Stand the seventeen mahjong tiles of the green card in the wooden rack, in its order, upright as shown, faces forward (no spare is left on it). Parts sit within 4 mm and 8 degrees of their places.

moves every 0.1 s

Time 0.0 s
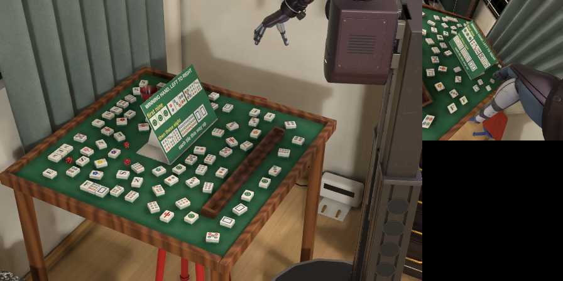C534 R547762781500600500400500509081t513490603i518589604m503590605r489590602l476588586e621676776

R499500499
Rm500499500
R499500498i498500500m500484499r500491501l500498501
Ri496500500m500463488r500464495l502480506
Ri496500500m501453468r502447473l505455497
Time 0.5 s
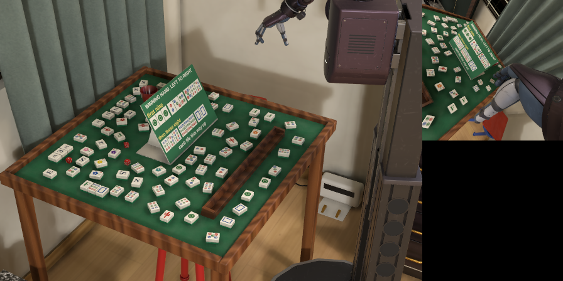C534 R547762781500600500400500509073t513490603i515589604m503561599r489564601l478575591e621676776

Ri497500500m502465463r502458456l506449473
Rm501485474r502481463l503469461
Rl501491471
Rm500499495l500500487
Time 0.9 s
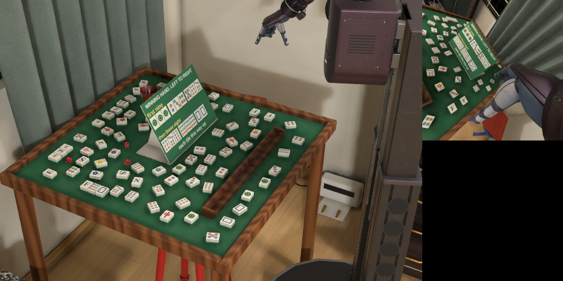C534 R547762781500600500400500509060t513489603i513589604m505536566r491533559l482533554e621676776

Rm500500496r500501496l501500495
B505502505
Rr500500498 B516508517
B531515532
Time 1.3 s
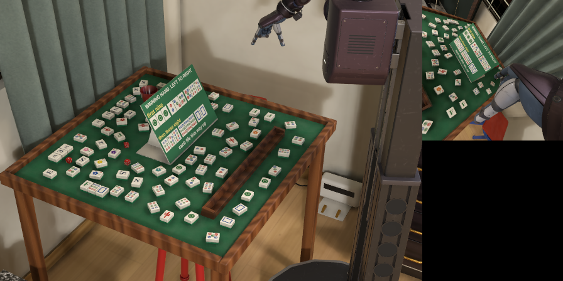C534 R541762778499600499400499506061t513489603i513589604m505536563r492534556l482533550e616676775

B542520544
B546523548
B544522545
B535517536
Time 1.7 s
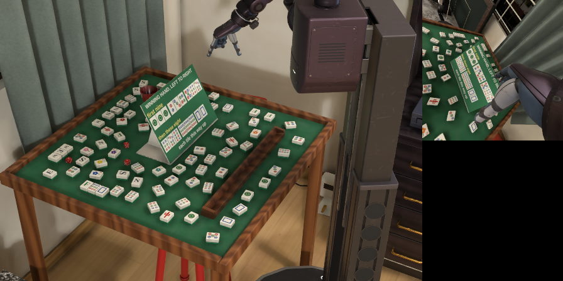C534 R503762759500600500400500492061t513489603i513589604m505536563r492533556l482533550e582676768

B520510522
hold
hold
hold
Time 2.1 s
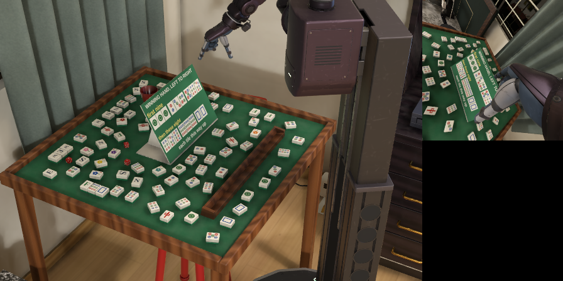C534 R500762755500600500401500490061t513489603i513589604m505536563r492533556l482533550e573675765

hold
hold
hold
hold
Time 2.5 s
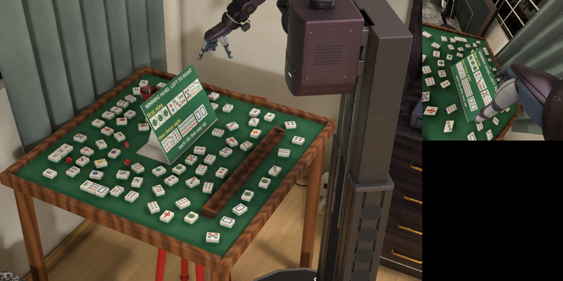C534 R499762755500600500401500490061t513489603i513589604m505536563r492533556l482533550e573676765

hold
hold
R499503498e499503500
R499510498e499510500
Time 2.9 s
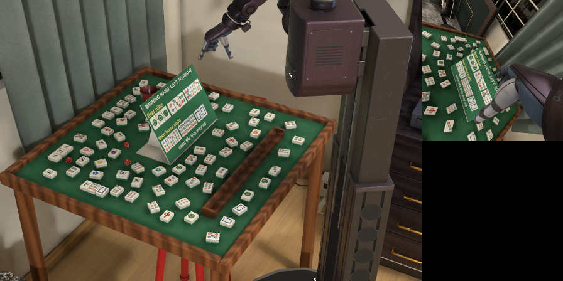C534 R500763755500600500401500490061t513489603i513589604m505536563r492533556l482533550e573676765

R499517498e499517500
R500523499e499523501
R500525498e498524501
R499524498e498523501
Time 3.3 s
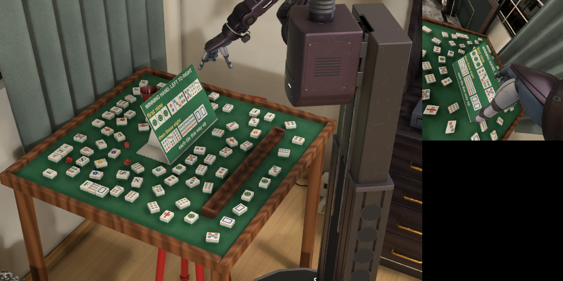C534 R500773755500600500401500490061t513489603i513589604m505536563r492533556l482533550e573685765

R499523498e499523500
R500522499e499522500
R500521499e499520500
R500520499e499520500
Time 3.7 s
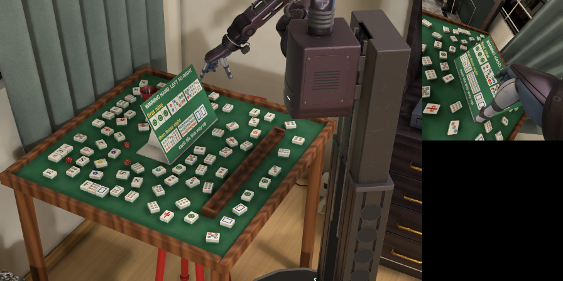C534 R500783755500600500401500490061t513489603i513589604m505536563r492533556l482533550e573695766

R499520499e499520500
R499520499e499521500
R500517498e500517499
R500511498e500511499
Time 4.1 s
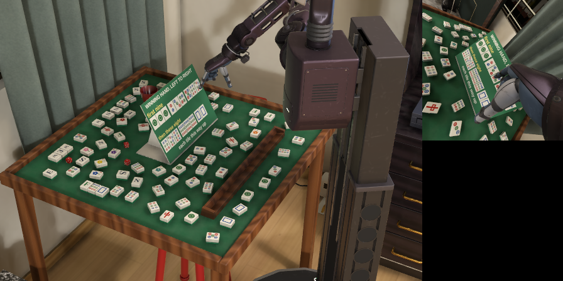C534 R500791755500600500401500490061t513489603i513589604m505536563r492533556l482533550e573703765

hold
hold
hold
hold
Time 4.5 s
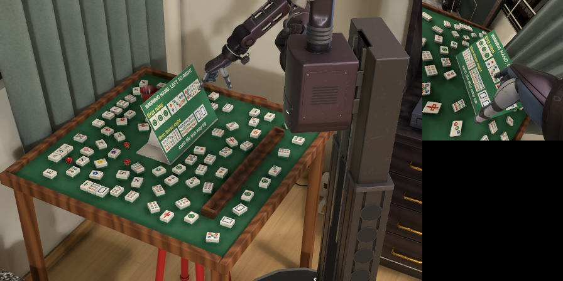C534 R500791755500600500401500490061t513489603i513589604m505536563r492533556l482533550e573704765

R486499486503495501500t500503501i500497501
R471498473507490502500t500512501i500489501
R460499464510486503500
R455500460511484504500t500508501i500495501
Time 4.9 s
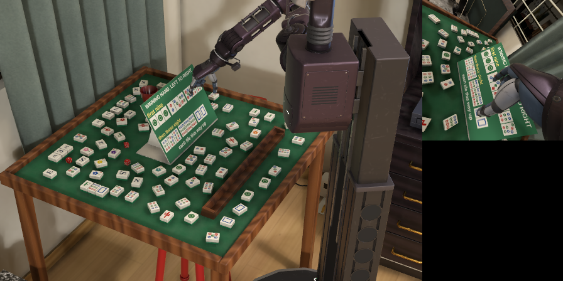C534 R487790744496599510403498474044t513500605i513578605m505536563r492533556l482533550e567712767

R453502459511484505500t500511501i500489501m500500499r500500499l500500499
R453503458511485505500t500504500i500496500m501500500r500501500l500501500
R454503458510485506500t500511500i500488500m500500499r500501499l500500499
R455504458510485506500t501526496i502475496m500500497r500500498l500500498
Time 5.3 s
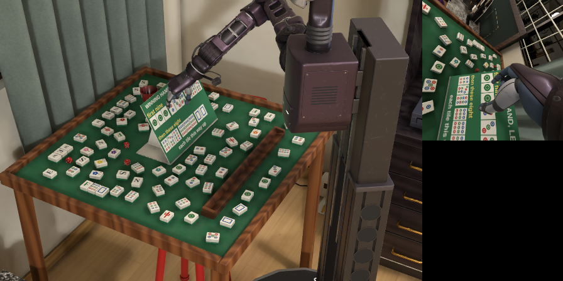C534 R467792727484596523412497453029t513510605i513568606m505536562r492534555l482533549e545722768

R455506459510486507500t500502500i500496500m500501500r500499500l501500500
R455507459510486507500t499489500i499512500m500500501r500500501l500500501
R455509460509486507500e450516478
R456509460509487507500t500491499
